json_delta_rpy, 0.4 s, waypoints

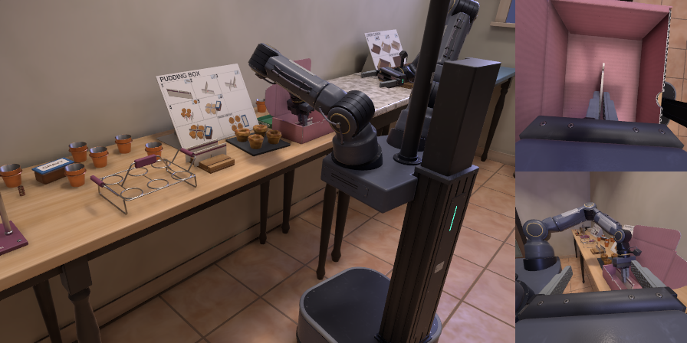R 338 -231 247, 19 98 -7, 98 -18 11, 110. L 512 -30 39, 5 -34 -94, -99 -17 0, 6. Base. Camera -699 1095 598, 73 -53 -44, -58 -82 3

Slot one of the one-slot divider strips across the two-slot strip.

{"right": {"position": {"x": -0.1, "y": 0.9, "z": 0.1}}, "left": {"position": {"x": -0.9, "y": -0.1, "z": 28.9}, "rotation": {"roll": -0.5, "pitch": 0.0, "yaw": -0.3}, "grip": 0.20}, "base": {"forward": -0.3, "left": 0.0, "turn_left": 0.0}}
